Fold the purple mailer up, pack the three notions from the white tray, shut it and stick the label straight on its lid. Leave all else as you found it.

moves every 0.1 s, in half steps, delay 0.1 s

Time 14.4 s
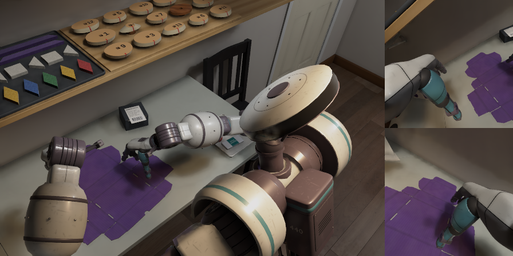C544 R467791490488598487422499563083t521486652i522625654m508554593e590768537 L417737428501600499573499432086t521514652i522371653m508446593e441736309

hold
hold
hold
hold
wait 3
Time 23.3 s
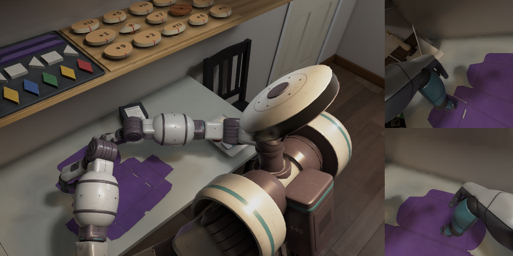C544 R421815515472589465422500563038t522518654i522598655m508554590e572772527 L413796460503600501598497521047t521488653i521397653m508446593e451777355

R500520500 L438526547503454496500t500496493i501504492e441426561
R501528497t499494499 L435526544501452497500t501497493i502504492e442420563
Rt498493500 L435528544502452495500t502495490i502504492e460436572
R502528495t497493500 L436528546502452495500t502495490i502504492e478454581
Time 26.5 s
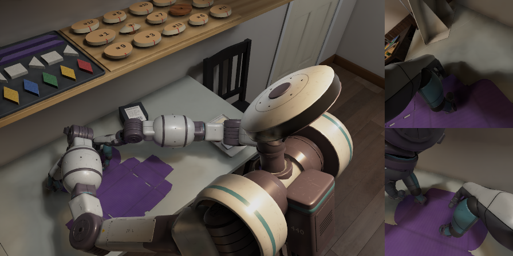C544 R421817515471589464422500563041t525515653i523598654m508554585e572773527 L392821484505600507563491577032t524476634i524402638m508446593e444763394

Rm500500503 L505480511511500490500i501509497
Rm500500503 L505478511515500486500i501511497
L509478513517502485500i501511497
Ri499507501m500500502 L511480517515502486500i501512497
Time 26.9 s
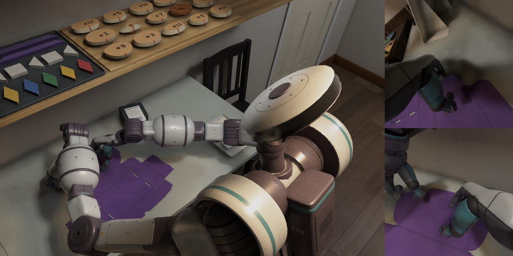C544 R421817515471589465422500563042t525514653i523599654m508554589e571773527 L393816485512598515562481576032t524476634i524402637m508446593e443763392

Rt497496501 L514484520514500488500i502512497
L517488525512500489500i502512497
L519494529511502490500i501511498
L521498532511502490500
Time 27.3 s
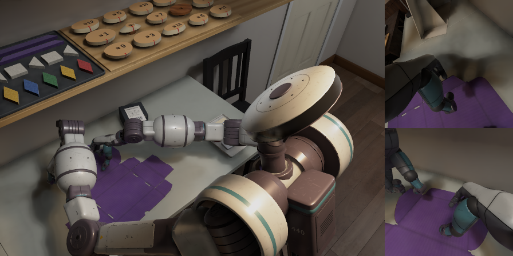C544 R421817515471589465422499563042t525515653i523602655m508554591e572773527 L396811488518595524560470574028t524476634i525411633m508446593e443763390

L520498530509502491500i500503501
L516496528509500491500i499500502e503500510
L514500524507500492500i499498501
Rm500500501 L508502516i499497501
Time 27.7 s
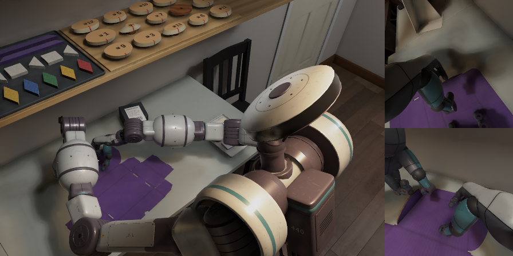C544 R421817515471589464422499563043t525514653i523601655m508554591e572773527 L400810494524592530558462572027t524476634i525413635m508446593e444764392

Li499497501
L499504503i499497501
hold
Li499498500
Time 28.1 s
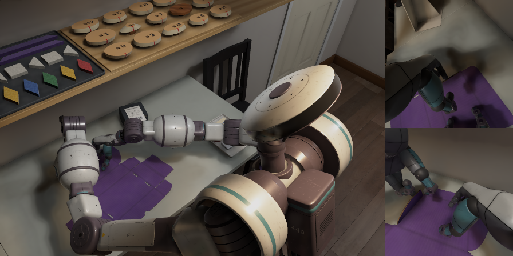C544 R421817515471589464422500563043t525514653i523601655m508554591e572773527 L402809495525592531558461571029t524476634i524409636m508446593e445764393

hold
Li499499500
hold
hold
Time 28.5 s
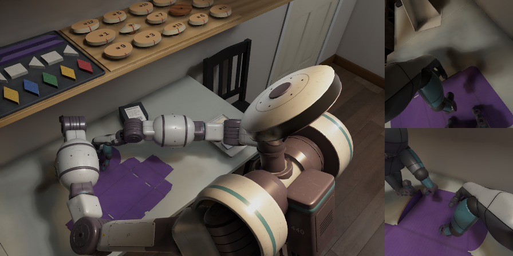C544 R421817515471589464422500563043t525514653i523601655m508554591e572773527 L402809495525592531558461571030t524476634i524407636m508446593e445764393

L506504504506522508500t500502503i499497503
L514504506511546517500
L520508504513556522500t498503505i498496507
L520514504515558521500t499501502i499499504e490506427
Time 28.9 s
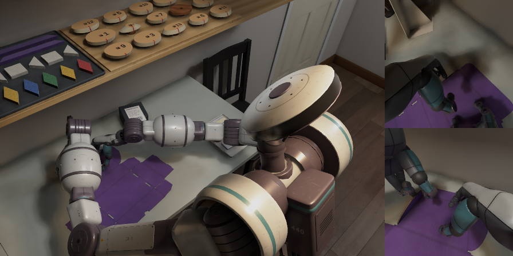C544 R421817515471589464422500563043t525514654i523601655m508554591e572773527 L404809495524592530575463555034t524478637i523403639m508446593e444765388

L517518503515560521500t496504507i498497508e491504420
R502528499t496498500i498500499 L515520499514560520500t499501502i499500504e493502419
R512514510t497502500i499497499m500500497 L512522496516558519500t499504507i498496507e496502417
R523496524502500499500t496505499i499492496m500500496 L508522494517558521500i499499503e498498416
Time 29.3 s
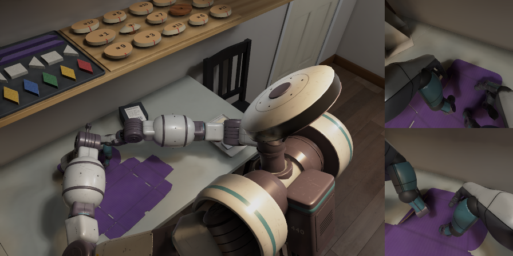C544 R421817515471589464422500563042t526515654i523602655m508554591e572773527 L408812495522593529595473514038t521481642i522400647m508446593e442766372

R531480538505490502500t497516498i501482495 L506522490517560521500t500504507i499495507
R531468545508476503500t499527495i503475492m500500496 L504520487517560521500t500502503i499498503
R526480538515458504500t501528494i503477492m500500496 L498520483516558519500t501502504i500495505
R515494530518444504500t499482501i498517499m500500506 L491524482516554519500t497503504
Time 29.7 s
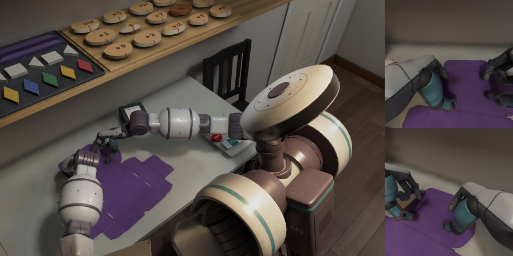C544 R427812523474590466415496553011t523535651i524579648m508554586e577769532 L409816493520593530595490469045t521485649i520395653m508446593e441765356

R511506526518440504500t499476498i498522496 L486526485515550517500t498503503i501498503e494478447
R509506527518440504500t500479493i499519494e487446531 L487526487513544513500t501503502
R511508526518440504500t502499485i501503492e480448526 L489522492508528507500t502501501
R509506527518440504500t501503489i501498493e471464510 Lt500499500i501493499
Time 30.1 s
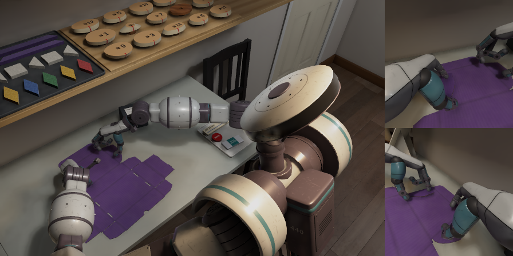C544 R430812528485594471401488512035t523519646i523595641m508554593e577758540 L407818490519593532579505439049t524489653i521393657m508446593e440760345

R509510527518438504500t500506491i501495495 Lt497485499i501503500m500500498
R508508525519438506500t500502495i500499497 Lt498472497i502519500m500501496
R510508524521438505500i500500499 L496518500500500500500t499463494i503530498
R510506524520436504500t501499499 Lt499468494m500500496
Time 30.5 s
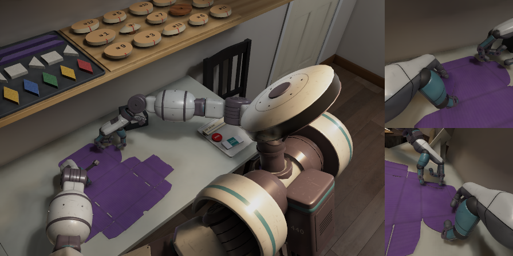C544 R433813534491598480407485467028t524524634i524592635m508554593e571754540 L407818490520592532577506437032t524474652i523397657m509446590e440759344

R509508522520436504500 L499518498t500484496i502521497m500500496
R507510519520438504500 Lt499490491i501515496m500500496
R505522513516452501500 Lt498497485i500504498m500500496
R501534511509474500500e465490484 Lt497504488i499493500m500500496
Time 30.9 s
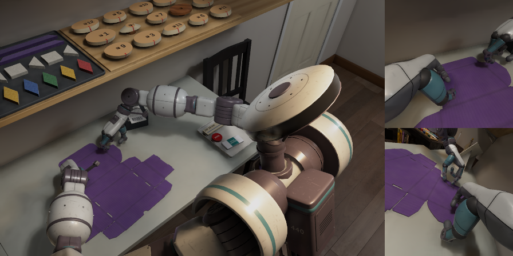C544 R435815539493599491431489428029t524524634i524592635m508554593e560751536 L407818491519592533577507437008t527459647i524416654m509446585e440759343

R501540506504490498500 Lt497527506i497476501m500499508
R502532504 Lt497527514i496471500m500500509
R498526501 Lt497520512i495470500
R498524501 Li497480498m500500503
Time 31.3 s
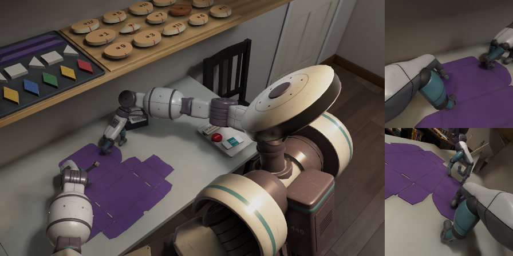C544 R436822540494600493437491423029t524524633i524592635m508554593e555751533 L407818490519592533577507437040t523481650i522395654m509446591e440759343

R498524501 Lt498508502
Rt499500501 Lt498512501i500498499
R498524501500500500500 Lt497515501i500502500
Rt498499502i500500501 Lt497516501i501505501
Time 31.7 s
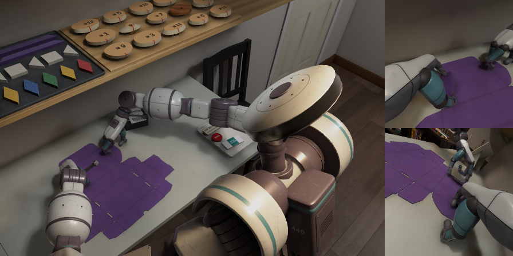C544 R435822540494600494437492423029t525524632i524593635m508554593e554751533 L407818490520592532577506436047t523481653i520382653m509446593e440759344

Lt496516501i501507502
Lt495515500i501509502
R494518496498502501500i500500502 L498522501t496512499i501509501
R485510492498506501500 L498526501t495511499i501508501
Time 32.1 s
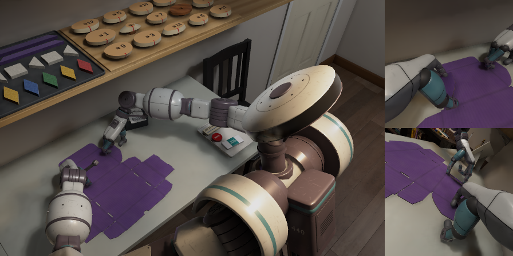C544 R435822540494600494437492423029t525524633i525593634m508554593e554751533 L407818490520592532577505437051t523489654i520389654m509446593e440759344

R480508488t498499502 L500528500i501507501
R481508485t498499502 Li501507500
R484508486i499502501 Lt494510499
R485510488
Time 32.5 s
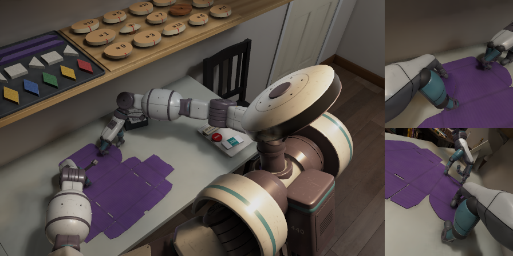C544 R433821538494600494435492425029t523523634i525592636m508554593e553751532 L406818490521592532577505436049t524490654i521395655m509446593e439759344

R487508488t500500501 Lt493509498
R491504491i500500499
R492500493t500501500 Li501500500
R492498493t501502499 Lt494505499i501499500
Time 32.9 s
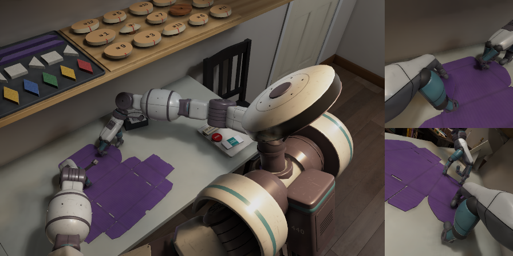C544 R432821537494600494435492425032t523521636i524593636m508554593e552751532 L407818490521593532577504436051t522493653i521398654m509446593e439759344

R491492491t501503498
R491486491t501504497 Lt493503500i500497501
R490482489496500502500
R492482488493500504500t501505497 Lt494501500i499497500
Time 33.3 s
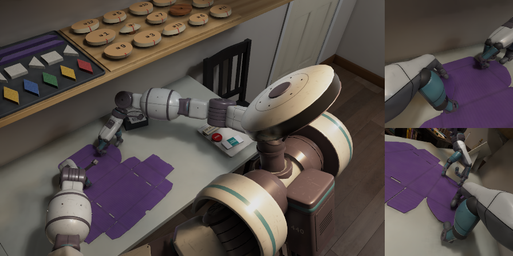C544 R431819537494600494435491425032t524521636i524593635m508554593e553750532 L407818490521593532577504437052t521493653i522397655m509446593e439759344

R488482486488500508500t501505496e507502505 Lt495500500i500497500
R488480486488500511500e509504504 Lt496499500i500497500
R487480484488500511500t502505497 Lt497498500
R484480481488500508500t502504497 Lt497497500
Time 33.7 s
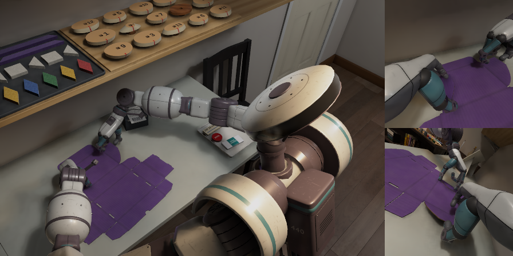C544 R430814535488598487436482426030t524523633i524593635m508554593e554750533 L407818490521593531577504436053t519493653i521395655m509446593e439759344

R483486479490500507500
R479488477488500508500t501501499 Lt498496500
R477490476488500508500t500500501
R476494474487500509500 Lt498495500i499499499
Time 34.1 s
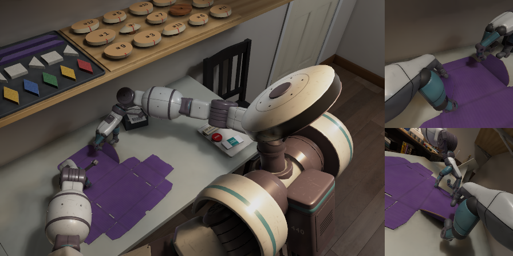C544 R427809531482596479437473427027t525526631i524593635m508554593e554752532 L407818490521593531577504436053t520493653i522394655m509446593e439758344

R477496476489500510500t500499502 Lt499495501
R482502482490502507500 Lt499494501
R487500491t500499501
R492504497t499499501 Lt499493501i500501500
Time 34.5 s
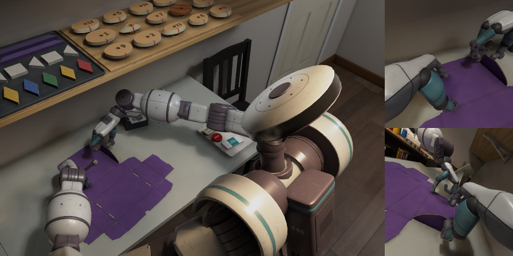C544 R423808526476593473439464430028t525525633i524593635m508554593e553755529 L407818490522593531577503436053t520492653i521393654m509446593e439758344

Rt499499501
Lt499492500
Ri500499500 Li500502500
R486508494497496504500t500501500i500498500 Lt500491500i500502501
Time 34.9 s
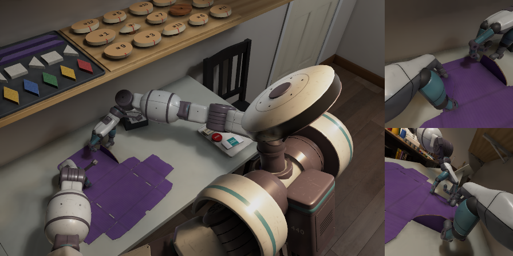C544 R422808526476593473439464430029t524524634i524593635m508554593e552755529 L407818490522593531577503436052t521492653i521393654m509446593e439758344

R471514483494492505500t500504499i501496499m500500498 Li500503501
R465520475493494504500t500505499i501495499m500499496
R470524475t500503500i500498500 Lt500490500
R476528479500500500500t500504499i500497499m500500496 Li500503500
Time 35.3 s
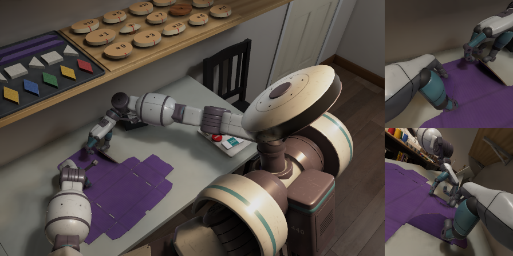C544 R418810522475591468442460429024t525526633i525588635m508554590e546755524 L407818490521593531577504436052t521492653i521393655m509446593e439758344

R482532482504500498500t499500500i500500501m500501503 Lt500489500
R484534486 Li500504500
R488534490503500496500t500502500i500498500m500500503 Lt500489500
R490530494504500496500t501506499i501494498m500500497 Lt500488500
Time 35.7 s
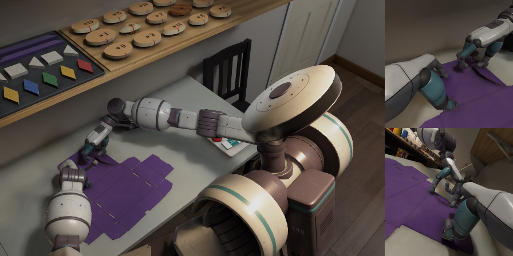C544 R415816518476592470442461428023t524527633i525588635m508554592e541756520 L407818490521593531577504436052t521491653i521393655m509446593e439758344

R493524499t501509498i501490497
R496514502502500499500t501511498i502490497m500500496
R499506503i501493498m500500496e507498510 Lt500487500i500504500
R505490511i500497500m500500496 Lt501487500
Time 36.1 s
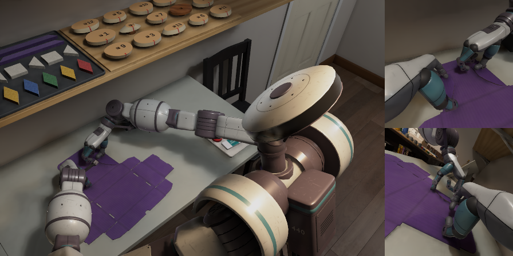C544 R414818518478594473441465427010t524535631i527577632m508554588e540755518 L407818490521593531577504436051t521491653i521394655m509446593e439758344

R515472526t500494502i499505503m500500506
R525472537503500496500t499495503 Li500505500
R531486543509500491500i499502502
R526504538516500487500t499503501 L496512502t500486500
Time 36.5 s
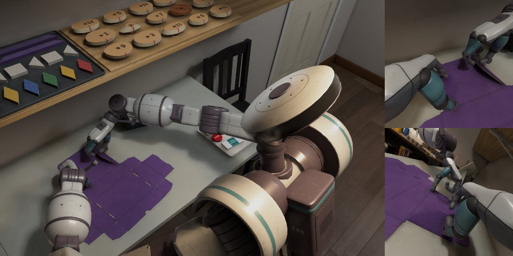C544 R419812523479594475441467427013t524534633i526580635m508554592e544754524 L407818489521593531577504436051t521491653i521395655m509446593e439758344

R519514533519500484500t500501500i500499500 L494492496501496502500
R512516523521500483500t500504499i500497499m500500498 L487476488t500488499
R509514513522500482500i501497499m500500497 L480462479503496501500t500498500i500501500
R510516506517500485500t501504499i501496499m500500497 L476466470t500509500i500499499
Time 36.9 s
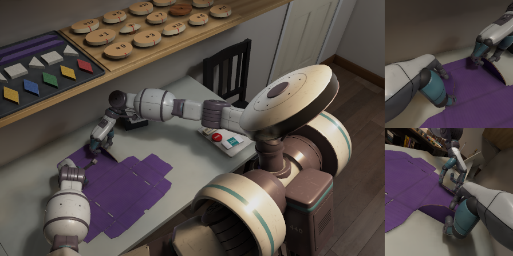C544 R423814530490599488438484423009t524537633i526578635m509555590e547750528 L405814488520593531577505437035t521477653i521399655m509446593e439757342

R507516505509500491500t500503499i500497499m500500498 L471474465t500511500i500498499
Rt500504499i500496499m500500498 L480466470499504503500t500510500i500495500
R504512503501500497500t500504499i500496499 L495446478496512506500t500506500
Rt501505499i501496499 L524450490491528513500e482456487
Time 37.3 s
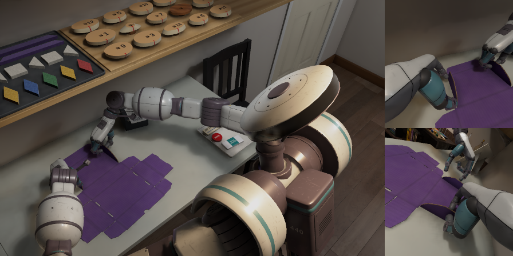C544 R424815531495600495437493423003t524540632i527574633m509555585e545747529 L401806481519593532577506436048t521488653i521395654m509446593e438752336

R501510497t501506498i501496499 L549476500484544522500
R497510495t501506498i501496499m500500501 L565496505481554525500
Rt500507498i500496500 L571500507482558527500
Rt500508497i500496499m500499500 L571500507482558527500
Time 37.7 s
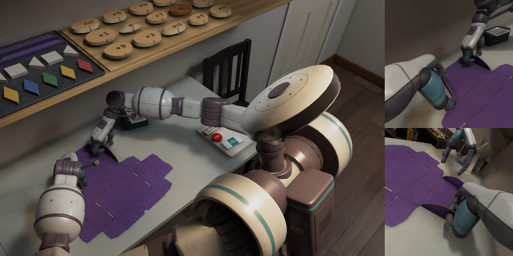C544 R424815531496600495437494423000t525542632i528569632m509555585e545747529 L411801481511598516551509414051t522491653i521394654m509446593e434745335

Rt501509497i501496499m500499500 L572502504482556527500
Rt501509497i501496499 L572504502484556526500
Rt501509497i501495498 L572508495487556527500e490482512
Ri501494498m500501500 L572516484495556530500
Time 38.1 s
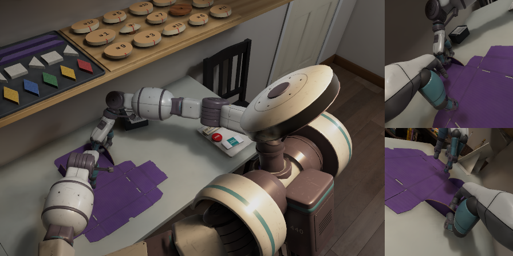C544 R424815531496600495437494423000t525546632i528566632m509555584e545747529 L426801480494600504510504401051t522491653i521394654m509446593e432742339

Rt501510496i501493497m500500499 L571524473502556530500
Rt501510496i501492497 L573536463506556530500
Rt501511495i501491496 L572536461511556530500
Rt501511495m500500499 L566536462511554530500
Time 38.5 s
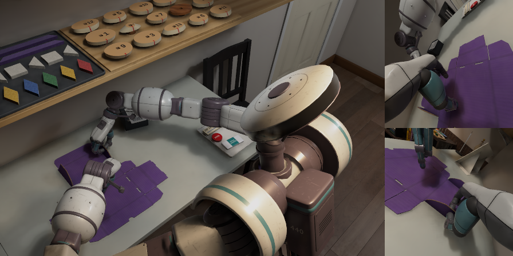C544 R424815531496600495437493423000t525547632i528567633m509555583e545747529 L440806475474596512469504405051t522491653i521394654m509446593e433740334

Rt502512494i502490495 L562538464510554529500
L547542474506542521500
Rt501513494i502489494m500500499 L528548484503522510500
L511542495
